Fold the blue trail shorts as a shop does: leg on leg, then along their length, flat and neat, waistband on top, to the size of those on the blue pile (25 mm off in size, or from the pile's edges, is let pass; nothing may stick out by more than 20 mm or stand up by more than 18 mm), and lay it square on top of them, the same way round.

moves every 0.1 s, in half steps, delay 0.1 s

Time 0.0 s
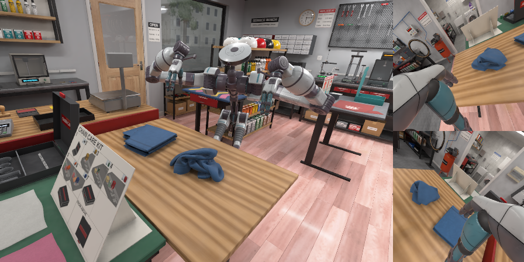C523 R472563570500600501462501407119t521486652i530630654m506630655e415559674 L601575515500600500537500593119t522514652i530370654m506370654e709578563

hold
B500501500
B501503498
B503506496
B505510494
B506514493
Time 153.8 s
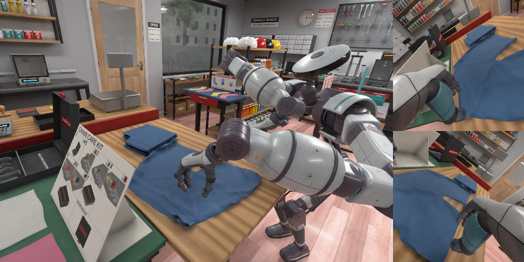C523 R570608449500600500416500554048t521524653i530592655m506592654e553520534 L506608382500600500584500446047t522476653i529409655m506408655e634580351

R519532482500504500500 L485534489500506500500
R520538480500504500500e493542465 L483538489500506500500
R518540480500506500500e483568467 L485540489500506500500
R517542482500506498500e481580469 L488542490500506500500
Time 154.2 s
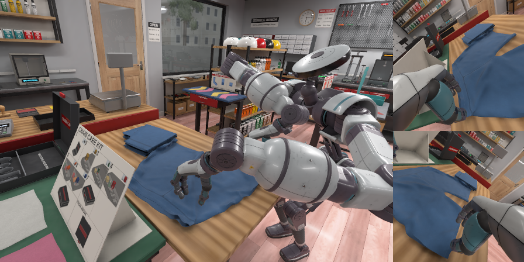C523 R574615445500600500418500557048t521524653i530592655m506592654e552525527 L503615379500600500582499443047t522476653i529409655m506408655e632582352

R513542485500506500500e483578475 L490540492500506502500
R512542487500506500500e489562478 L493540493500506502500
R509542492500504500500 L495540497500504500500
R505542495500504500500 L498542498500504500500
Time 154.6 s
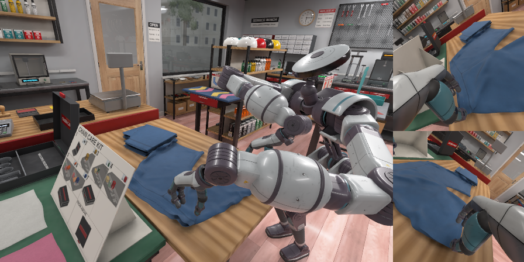C523 R577624442500600500420500560048t521524653i530592655m506592654e549541522 L501624377500600500580500440047t522476653i529409655m506408655e630586354

R502544498e492548491 L500540498e500510500
R500544500e487568498 L500542500e502512500
R500540500e490554500 L498538500
R500534500e496530499 L500534500
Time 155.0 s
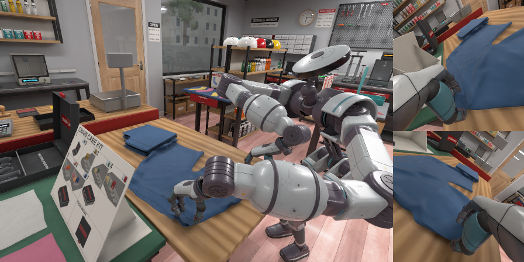C523 R578633441500600501421500562048t521524653i530592655m506592654e548551520 L501633377500600500579500438047t522476653i529409655m506408655e630589354

R502524500e496530499 L502522500
R502516502e495530503 L502514500
R500508500e496520503 L500508500
Li501500500
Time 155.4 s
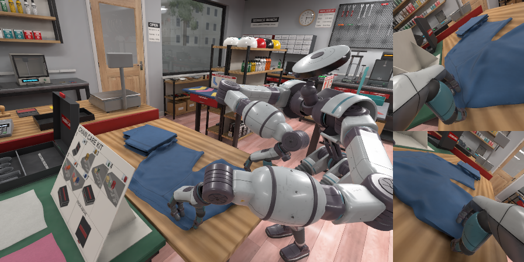C523 R578638442500600501421500562048t521524653i530592655m506592654e547558519 L500637377499600500579501438047t522476653i529408655m506409654e630591354

hold
Li501499500m499499500
Rt500504500i500498500m500499501 Lt500498500i500501500m499501500
Rt500507500i500495500m500496500 Lt500495500i500504500m500504500
Rt500507500i500495500m500495500 L500506500t500495500
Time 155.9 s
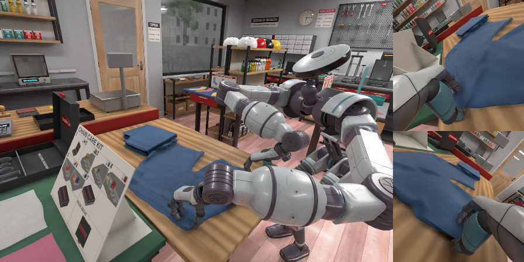C523 R578639442500600501421499562047t521525653i530592655m506591654e547559519 L500637377499600500579501438046t522476653i530409654m506409654e630591354

Rt500505500i500494500m500495500 Lt500495500i500505500m500504500
Rt500504500i500494500m500496500 L502506498t500496500i500505500m500504500
Rt500504500i500494500m500496501 Lt499496500i500505500m500504500
Rt500504500i500494500m500496501 Lt499496500i500505500m500504500
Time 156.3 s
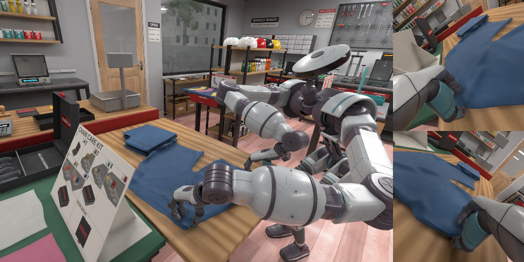C523 R578638442499600501421499562034t522532653i530586655m506586654e547559519 L500637378499600500579501438037t522470653i530413655m506413654e630591354

Rt500504500i500493500m500495500 Lt500496500i500505500m500504500
Rt500505500i500493500m500495500 Lt500496500i500506500m500504500
Rt500505500i500493500m500495500 Lt500496500i500506500m500504500
Rt500505500i500492499m500495500 Lt500496500i500507500m500505500
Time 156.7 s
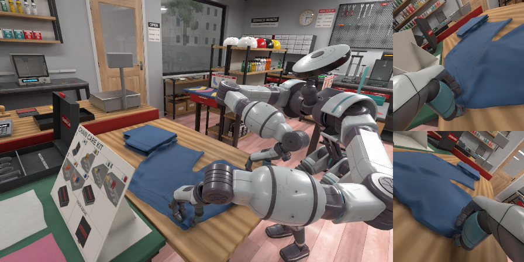C523 R578638442499600501421499562023t522537654i530580655m506580654e547559519 L500637378499600501579501438028t521466653i530417655m506418654e630591354

Rt500505500i500494499m500495500 Lt500495500i500507499
Rt500506500i500498499m500495500 Lt500495500i500508499m500505500
Rt500506499m500495500 Lt500495500i500507499m500505500
Rt500507499m500495500 Lt500495500i500506500m500505500
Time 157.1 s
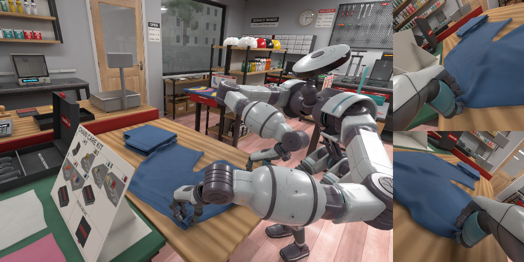C523 R578638442500600501421499562013t522542654i530575655m506574655e547559519 L500637378499600501579501438017t522461654i530423655m506423654e630591354

Rt500506499m500495500 Lt500495500i500506500m500505500
Rm500500499 Lt500495499i500506499m500505500
Rt499501499m500499499 Lt500494499i500508499m500505500
Rt500511496i500493498m500495498 Lm500505500
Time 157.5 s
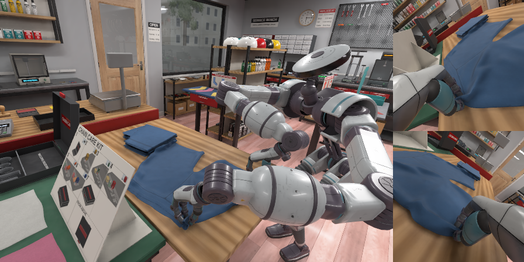C523 R578638442500600501421499562008t522546654i530575655m506572655e547559519 L500637378499600500579501438006t522456654i530429655m506429654e630591354

Rt502522492i500486495m501491497 Lt500495500i500501500m500505500
Rt503529488i499481493m501489495 Lt500499500i500500499m500506500
Rt503523490m501491496 Lt500494498i500506498m500502499
Ri499484494 Lt501482494i499515496m501506497
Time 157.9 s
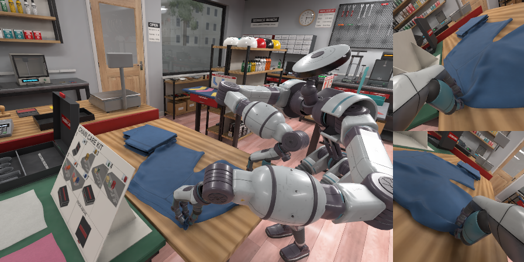C523 R578639442500600500421500562000t522553651i530572654m506570654e547559519 L500637378499600500579501438003t521455654i530430655m506433655e630591354

Lt503471489i499521492m501508495
Lt504468487i499522491m501510495
hold
hold
hold
